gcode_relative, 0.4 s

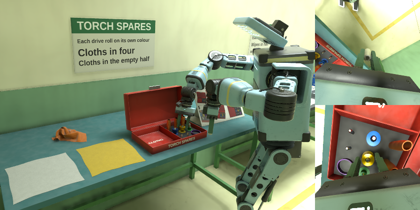R 476 77 54, 7 26 -96, 98 -21 1, 43. L 304 365 183, 0 1 -100, 0 100 1, 18. Base. Camera 290 1472 665, 23 -92 -32, -97 -25 4

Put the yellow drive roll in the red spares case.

T1 G91 G1 X-0.5 Y-0.4 Z62.3
T2 G91 G1 X0.0 Y0.0 Z0.0 A0.0 B0.0 C0.0 S13.3
